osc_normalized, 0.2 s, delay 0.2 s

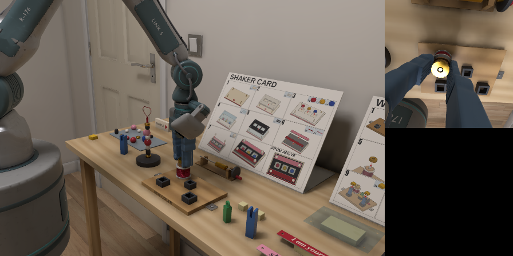R 493 -113 865, 1 -1 -100, 11 -99 1, 28. Base. Camera 177 -872 1245, 38 87 -32, 92 -40 2

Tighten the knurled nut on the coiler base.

[0.000, 0.000, 0.000, 0.000, 0.000, 0.000, 1.00, 0.000, 0.000, 0.000]
